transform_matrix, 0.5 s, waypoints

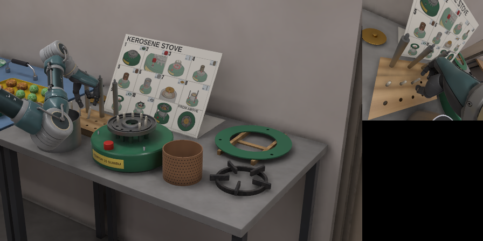R 576 -172 85, 1 0 -100, 86 -52 0, 19, tips 15 23 124, 16 70 125, 6 44 75, -10 40 66, -21 39 60. Base. Camera -745 -1508 840, 75 53 -40, 58 -81 1
matrix: 0.517 0.856 0.005 0.576 0.856 -0.517 0.001 -0.172 0.003 0.004 -1.000 0.085; gripper: 0.019; thumb: 0.015 0.023 0.124; index: 0.016 0.070 0.125; middle: 0.006 0.044 0.075; ring: -0.010 0.040 0.066; little: -0.021 0.039 0.060
base: 0.000 0.000 0.000

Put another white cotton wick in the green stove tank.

matrix: 0.517 0.856 0.007 0.576 0.856 -0.517 0.001 -0.172 0.005 0.005 -1.000 0.069; thumb: 0.015 0.024 0.124; index: 0.015 0.070 0.125; ring: -0.010 0.040 0.067; little: -0.020 0.039 0.059
